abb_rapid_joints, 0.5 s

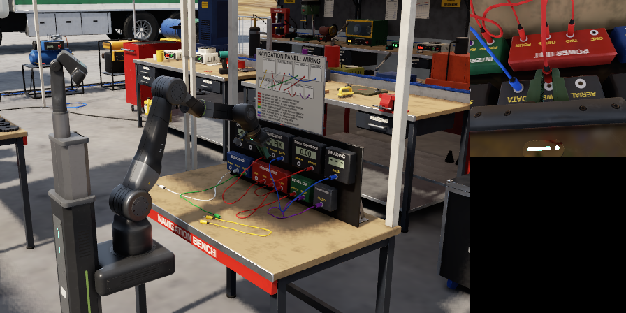R joints -10 34 70 -7 46 13, 712 25 203, 50 0 -87, 0 100 0, 12. Torso joints 339. Base. Camera -794 -1802 878, 57 77 -28, 81 -59 0
MoveAbsJ [-9.5,33.6,70.3,-6.5,46.4,12.6], vmax, fine, tool0;
g_MoveTo 11.7;
Set_torso [339.2];
Set_base [0.0,0.0,0.0];

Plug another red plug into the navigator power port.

MoveAbsJ [-9.2,36.5,65.8,-6.1,48.0,11.9], vmax, fine, tool0;
g_MoveTo 0.0;
